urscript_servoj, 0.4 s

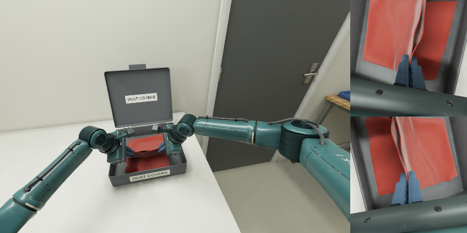R joints 73 29 -91 79 75 -44 -43, 589 -53 895, 36 43 -83, 92 0 40, 3. L joints 46 21 -46 80 51 -69 -58, 590 71 893, 36 -41 -84, -92 0 -40, 3. Torso joints 442. Base. Head -11 34. Camera 116 -18 1388, 81 -16 -57, -20 -98 0
servoj([1.2721, 0.5019, -1.5916, 1.3842, 1.3113, -0.7710, -0.7447]) # right
rq_move(249) # right
servoj([0.7965, 0.3634, -0.7984, 1.3922, 0.8895, -1.2029, -1.0192]) # left
rq_move(249) # left
set_torso([0.442])
set_base([0.000, 0.000, 0.0000])
set_head([-0.2006, 0.6015])

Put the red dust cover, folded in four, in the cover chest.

servoj([1.2578, 0.5094, -1.5980, 1.4058, 1.2885, -0.7626, -0.7211]) # right
rq_move(254) # right
servoj([0.7801, 0.3702, -0.8025, 1.4057, 0.8888, -1.2061, -1.0109]) # left
rq_move(255) # left
set_head([-0.2031, 0.6042])
